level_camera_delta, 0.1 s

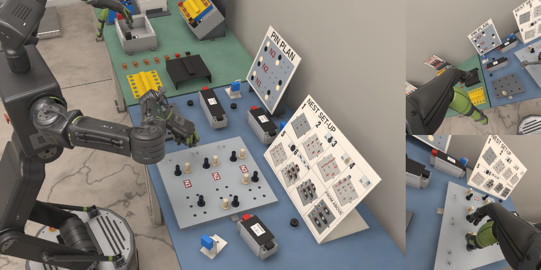R -69 1074 1096, 0 100 0, 99 0 -12, 28, tips 15 25 125, 24 68 125, 6 68 125, -10 40 66, -21 39 59. L -307 739 1318, 0 100 0, -85 0 -53, 96, tips 15 12 123, 21 -106 124, 4 -106 125, -13 -107 122, -28 -104 102. Base. Camera 1174, 0 69 73, 100 0 0

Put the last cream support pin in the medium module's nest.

R471498545500475500501t500500500i500500500m500501500r500501499l500500500 L500500500
